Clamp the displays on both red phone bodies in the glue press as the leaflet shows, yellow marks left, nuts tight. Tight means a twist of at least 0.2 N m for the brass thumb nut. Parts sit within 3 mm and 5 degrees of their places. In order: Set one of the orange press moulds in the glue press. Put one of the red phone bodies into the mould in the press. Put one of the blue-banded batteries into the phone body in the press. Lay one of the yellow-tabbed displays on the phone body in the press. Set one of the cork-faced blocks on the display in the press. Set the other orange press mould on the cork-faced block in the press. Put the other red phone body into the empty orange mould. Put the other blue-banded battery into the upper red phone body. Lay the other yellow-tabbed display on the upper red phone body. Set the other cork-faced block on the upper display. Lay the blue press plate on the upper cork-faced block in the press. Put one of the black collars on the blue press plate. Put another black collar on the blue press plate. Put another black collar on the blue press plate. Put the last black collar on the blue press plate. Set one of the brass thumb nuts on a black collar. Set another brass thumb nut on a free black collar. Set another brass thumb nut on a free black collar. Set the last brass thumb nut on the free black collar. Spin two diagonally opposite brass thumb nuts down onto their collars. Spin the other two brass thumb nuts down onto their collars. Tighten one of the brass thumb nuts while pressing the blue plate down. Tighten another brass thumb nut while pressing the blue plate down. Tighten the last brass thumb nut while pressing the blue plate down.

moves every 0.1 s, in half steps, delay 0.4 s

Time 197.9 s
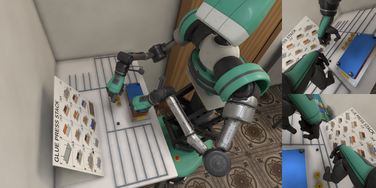C551 R479712409501600499456499410017t517524606i517568607m506544574r490540565l479539559e537699492 L507708387500600501599500484009t518470607i518436608m507457574r490460566l479461560e577679315

R501556464496484501500t499500500i499500500m500501500r500501500l501500500e478480500 L501496423500494500500
R498546487t500502499i500498499m500500499r500500499l500500499e493492507 L500496449500496500500
R500526498498500500500t500501500i500501500m500500501r500500501l500500501e502502502 L501498476
hold
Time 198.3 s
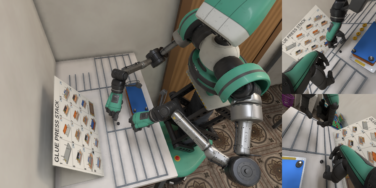C551 R480722392501600499477499403012t518528606i518566608m506543574r490540566l479539560e533697479 L508707367501600500599499488009t518470607i518436608m507457574r490460566l479461560e592668304

hold
hold
R498512502
R498524502
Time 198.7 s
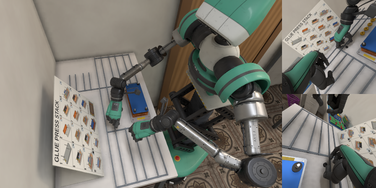C551 R480732387501600498484498401010t517529606i518564607m506543573r490540565l479539559e530695478 L508707355501600500600499492009t518470607i518436608m507457574r490460566l479461560e600661301

R500528502
R500524502
R500518500
R500512500
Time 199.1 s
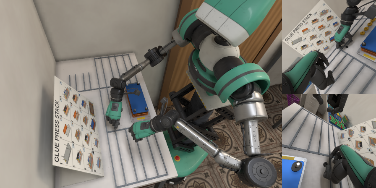C551 R480734387501600498484498401010t517529606i518565607m506543574r490540566l478539560e530695478 L508707355501600500600499492009t518470607i518436608m507457574r490460566l479461560e600661301

R500506500
hold
R500502500
hold
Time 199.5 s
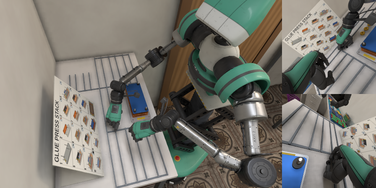C551 R480738387501600498484498401010t517529606i518565607m506543574r490540566l478539560e531696478 L508707355501600500600499492009t518470607i518436608m507457574r490460566l479461560e600661301

Rt500502501i500498501
Rt500505501i500496501
Rt500505500i500496500
Ri500495500
Ri500495500
Rt500498499i500498499
Rt501501498i501497498m500500498r500500498l501500498
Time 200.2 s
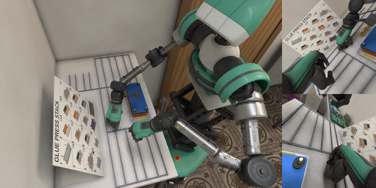C551 R480739387501600497484498401006t517532607i518562608m506543574r490540566l478539560e532697478 L508707355501600500600499492009t518470607i518436608m507457574r490460566l479461560e600661301

Rt501505497i501495497m500500497r500500497
Rm500500497l501500497
Rt500506498i501494498m500500497r500500497l501500497
Rm500500497r500500497
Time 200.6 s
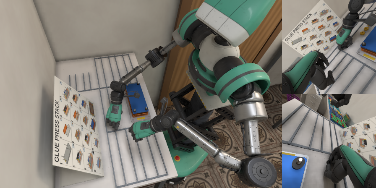C551 R479739387501600498484498401005t517532606i518560608m506543574r490540566l478539560e532697478 L508707355501600500600499492009t518470607i518436608m507457574r490460566l479461560e600661301

Rm500500497r500500497l501500498
Rt500506498i501493497m500500497r500500497l500500498
R500498500m500500497l500500498
R500482500m500500497r500501497l500500498
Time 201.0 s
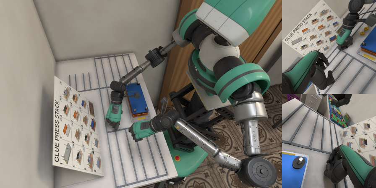C551 R480739387501600498484498401003t518534605i518559607m506543570r490540562l479539556e532697478 L508707355501600500600499492009t518470607i518436608m507457574r490460566l479461560e600661301

R500460502
R500440508m500501498l500501498
R502430519500498500500
R510430545500494500500m500501498r499501499
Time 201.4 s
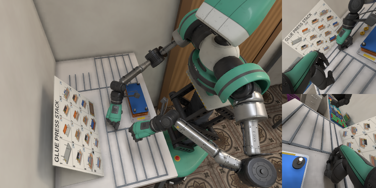C551 R480738387501600498484498401003t518534606i518559608m506544566r491540559l479539554e532697478 L508707355501600500600499492009t518470607i518436608m507457574r490460566l479461560e600661301

R515436570500488500500
R519444589500486500500l500501500
R519450598500486498500r500501499
R521458602500486498500
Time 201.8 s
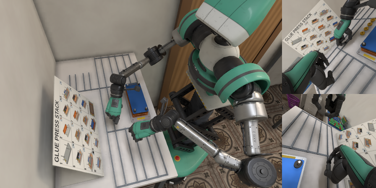C551 R480726390500600497485497401003t518534606i518559608m506544564r491541557l479540552e530695480 L508707355501600500600499492009t518470607i518436608m507457574r490460566l479461560e600661301

R522468606500484498500
R523480609500484498500
R523492611500484498500
R522502606502486498500
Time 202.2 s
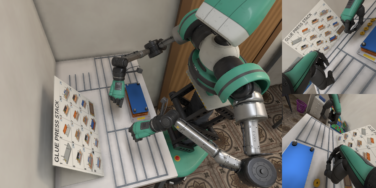C551 R484714409500600497494497400003t518534606i518559608m506545563r490542557l478541551e530693494 L508707355501600500600499492009t518470607i518436608m507457574r490460566l479461560e600661301

R520510596502488498500
R514524564500492498500
R506532530
R500524508500498498500
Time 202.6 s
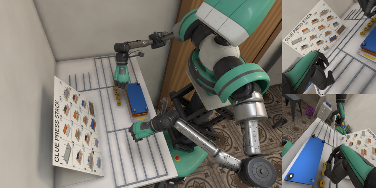C551 R489710432500600497505497400003t518534606i518559608m506545563r490542556l478541551e537690512 L508707355501600500600499492009t518470607i518436608m507457574r490460566l479461560e600661301

hold
hold
hold
hold
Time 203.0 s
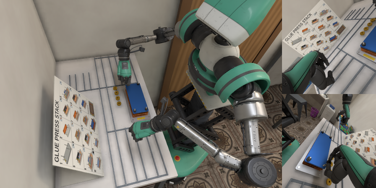C551 R491714443501600497509497401003t518534606i518559608m506545563r490542556l478541551e544688522 L508707355501600500600499492009t518470607i518436608m507457574r490460566l479461560e600661301

R500504502
R500508502
R500510500
R500510500
R500510500
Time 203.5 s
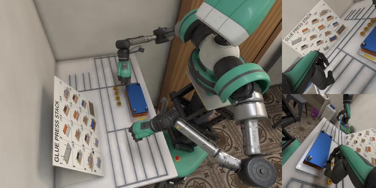C551 R491715443502600497510497401003t518534606i518559608m506545563r490542556l478541551e544688522 L508707355501600500600499492009t518470607i518436608m507457574r490460566l479461560e600661301

R500510500
R500510500
R500510500
R500510500
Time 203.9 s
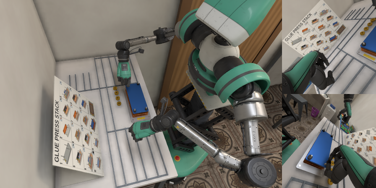C551 R491718443502600497510497401003t518534606i518559608m506545563r490542556l478541551e544688522 L508707355501600500600499492009t518470607i518436608m507457574r490460566l479461560e600661301

R500510500
R500510500
R500510500
R500510500
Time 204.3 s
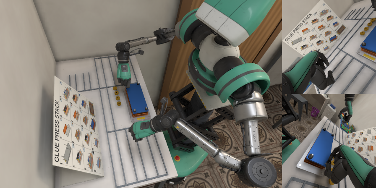C551 R491720443502600497510497401003t518534606i518559608m506545563r490542556l478541551e545689522 L508707355501600500600499492009t518470607i518436608m507457574r490460566l479461560e600661301

R500510500
hold
hold
hold
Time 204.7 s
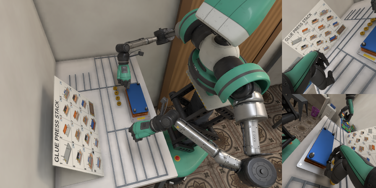C551 R491722443502600497510497401003t518534606i518559608m506545563r490542556l478541551e545689522 L508707355501600500600499492009t518470607i518436608m507457574r490460566l479461560e600661301

Rt501503499i501496498
Rt500499500i500499500
Ri500501500
Rt500498500i500502500
Rt500498500i500503500
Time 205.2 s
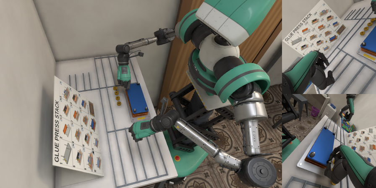C551 R491723443502600497510497401003t518534606i518559608m506545563r490542556l478541551e546690522 L508707355501600500600499492009t518470607i518436608m507457574r490460566l479461560e600661301

Rt500497500i500503500
hold
Rt500499500
hold
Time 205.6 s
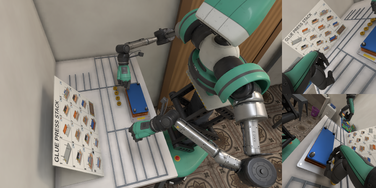C551 R491723443502600497510497401005t518532606i518560608m506545563r490542556l478541551e546690522 L508707355501600500600499492009t518470607i518436608m507457574r490460566l479461560e600661301

Rt500501500
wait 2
R500486500
R500468500
R500448500i499501500m500499504r500500503l500499502
R502438500m500498507r500499504l500498505
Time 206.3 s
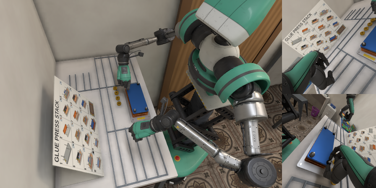C551 R491723443502600497510497401009t518530606i518563608m506545563r490542556l478541551e546690522 L508707355501600500600499492009t518470607i518436608m507457574r490460566l479461560e600661301

R500446500m500498508r500497505
R500462500m500500506r500499505
R500480500m500501505r500499504l501500502
Rr500501503l501500502
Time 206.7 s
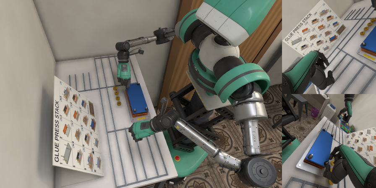C551 R491717443501600497510497401009t518530606i518563608m506544563r490542557l478541552e544688522 L508707355501600500600499492009t518470607i518436608m507457574r490460566l479461560e600661301

Rr500500502
Rr500500502l500500502
hold
Rt500497505i499504506
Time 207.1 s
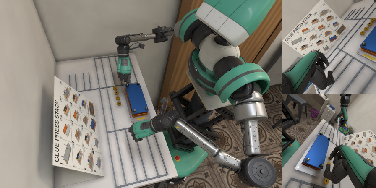C551 R491709443501600497510497401008t518530606i518564608m506543571r490540563l478539556e542686522 L508707355501600500600499492009t518470607i518436608m507457574r490460566l479461560e600661301

Rt500486514i497516515
Rt501474518i497531516
Rt500465512i499535508
Rt498471504
Rt497483499i501511499
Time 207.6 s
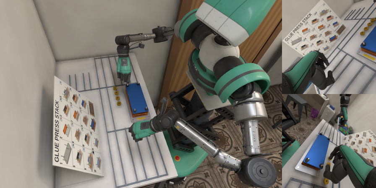C551 R491709443502600497510497401012t518529609i517567612m506544574r490540566l478539559e542686522 L508707355501600500600499492009t518470607i518436608m507457574r490460566l479461560e600661301

Rt497493498
hold
Rt499502501i500492502
R497504493500506500500t500508501i500486502
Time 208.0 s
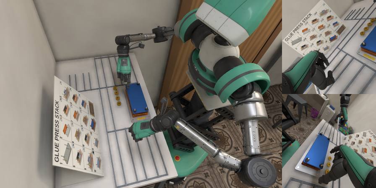C551 R491709443502600497510497401063t518495625i515602624m506544574r490540566l478539559e542686522 L508707355501600500600499492009t518470607i518436608m507457574r490460566l479461560e600661301

R493510482500514500500t500514501i500484501
R488518469502524500500i500488500
R481526460502532500500t500509501i500489500
R479530453502536500500t500504499i500488500
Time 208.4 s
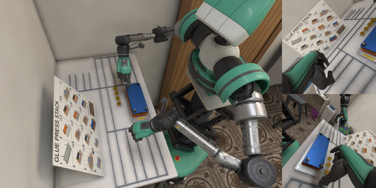C551 R491709443502600497510497400069t515489623i515601625m506544574r490540566l478539559e542686522 L508707355501600500600499492009t518470607i518436608m507457574r490460566l479461560e600661301

R477532453502538500500t500502498i500488500
R476534448502538502500t500507499i500495500
R474538444500540502500t500510500i500496500
R476538446500538500500t500511500
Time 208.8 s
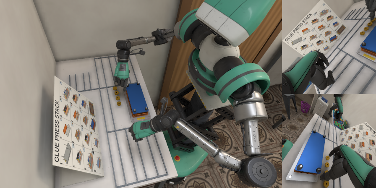C551 R487713436502600498491498400045t515504626i515584626m506544574r490540566l478539559e541689519 L508707355501600500600499492009t518470607i518436608m507457574r490460566l479461560e600661301

R480534455500536500500t500511500
R487528471502528502500t500502499i500494499
R493522486502518502500i500499500
R499512496t500502500
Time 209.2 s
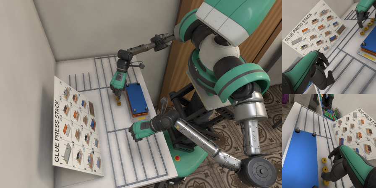C551 R483720426501600499466500406035t515509624i515576626m506544574r490540566l478539559e540694511 L508707355501600500600499492009t518470607i518436608m507457574r490460566l479461560e600661301

R500504500t500505500i500497500
Rt500501500i500501500
Rt500501500i500499500
R500500500t500501500i500502500
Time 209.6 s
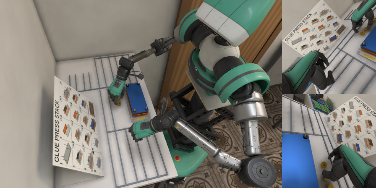C551 R479727420501600500447500415027t515516624i515572625m506544574r490540566l478539559e541698505 L508707355501600500600499492009t518470607i518436608m507457574r490460566l479461560e600661301

R500510500
R502520502
R502524502
R500522502
R500518500
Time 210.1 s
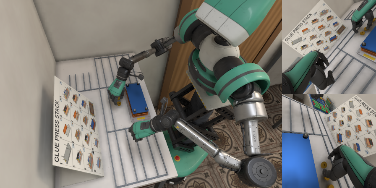C551 R479727420501600500447500415024t515519624i515572625m506544574r490540566l478539559e541698505 L508707355501600500600499492009t518470607i518436608m507457574r490460566l479461560e600661301

R500514498
R500508500
hold
hold
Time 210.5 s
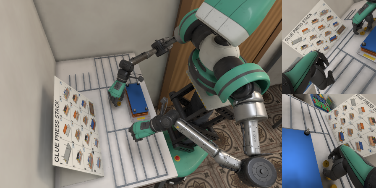C551 R480732420501600500448500415023t515520624i515573625m506544574r490540566l478539559e543699505 L508707355501600500600499492009t518470607i518436608m507457574r490460566l479461560e600661301

hold
Rt500504500i500495500
Rt500510500i500490500
Rt500502500i500497500
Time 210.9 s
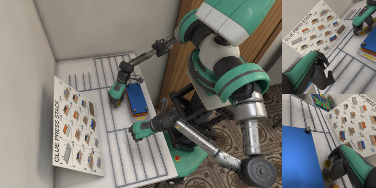C551 R479734420501600500448500415023t515520624i515573625m506544574r490540566l478539559e543699505 L508707355501600500600499492009t518470607i518436608m507457574r490460566l479461560e600661301

Rt500507499i500493499m500500498r500500498l501500499
Rt500512497i501488496m500500497r500500497l501500497
Rt501515497i502486496m500500497
Rt501513497m500500497r500500497l501500497
Rt501510498i501491498m500500497r500500497l501501498
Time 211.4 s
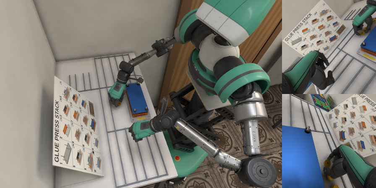C551 R479734420500600500448500415014t515526624i515567625m506544574r490540566l478539559e543699505 L508707355501600500600499492009t518470607i518436608m507457574r490460566l479461560e600661301

Rt500505499i500495499m500500497l501501498
Rt501504499i500496499m500500497r500500497l500500498
Rm500500497l500500498
Rm500500497r500501498
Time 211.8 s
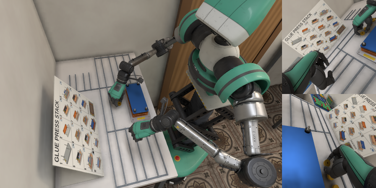C551 R479734420501600500448500415010t515529624i516564625m506544571r490540563l479539556e543699505 L508707355501600500600499492009t518470607i518436608m507457574r490460566l479461560e600661301

Rt500506499i501494499l500501499
R502492498
R502474498r499501499l500501500
R510454492
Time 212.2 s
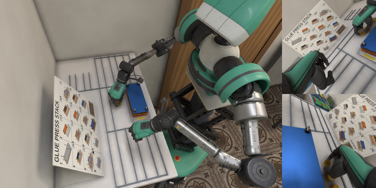C551 R479734420501600500448500415011t516528624i515565625m506544566r491540559l479540553e543699505 L508707355501600500600499492009t518470607i518436608m507457574r490460566l479461560e600661301

R525438476
R543434460
R560440445r500501500
R570448436t501508498i501492498m500501500r500501499l500500499
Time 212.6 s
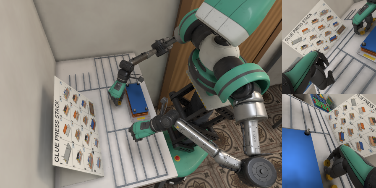C551 R480730420500600500447500415011t515528624i515565625m507544565r490541558l479541553e543699505 L508707355501600500600499492009t518470607i518436608m507457574r490460566l479461560e600661301

R570450434t501509498i501491498m500501499
R560460443t501511497i501489497r500501498l500501499
R543476460t501512497i501488497m500501499l500501499
R525492476t501510497i501490497m500500499
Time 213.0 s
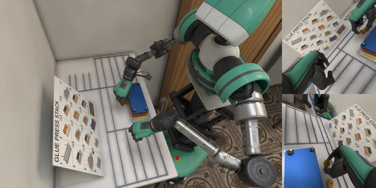C551 R490717410500600500448500415011t515528624i515565625m507544565r490542558l478541553e540699501 L508707355501600500600499492009t518470607i518436608m507457574r490460566l479461560e600661301

R510496490t501508498i502491498
R502498498t501505499i501495499
Rm500500501
Rr500500501l501499501
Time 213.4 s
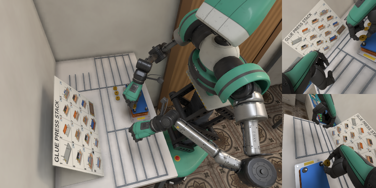C551 R501711399500600500448500415011t515529624i515564625m507545564r490543556l478542551e538700492 L508707355501600500600499492009t518470607i518436608m507457574r490460566l479461560e600661301

R500502500t500505499m500500502
R500506502
R500508502
R500508502
R500510500
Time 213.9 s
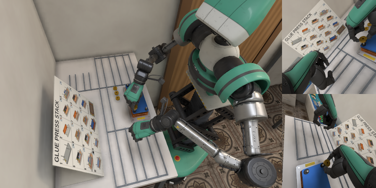C551 R502711399501600500448500415011t516529624i515565625m507545564r490543556l478542551e538700491 L508707355501600500600499492009t518470607i518436608m507457574r490460566l479461560e600661301

R500510500
R500510500
R500510500t501507498i501493498l500500501
R500510500
